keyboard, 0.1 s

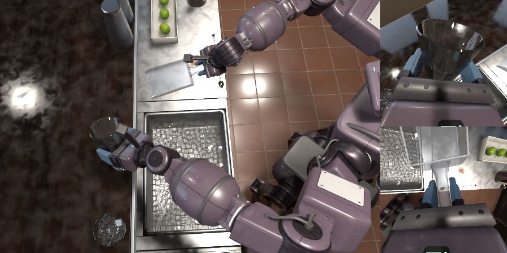R 37 946 571, -43 88 21, -26 -34 90, 26. L -213 806 250, -83 40 39, 52 30 80, 79. Camera 2058, -1 94 35, 100 1 0

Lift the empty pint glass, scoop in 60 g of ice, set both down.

R> a5 f22 w7 k2 e4 j2 x26 L> a10 r3 s6 i1 q4 x10
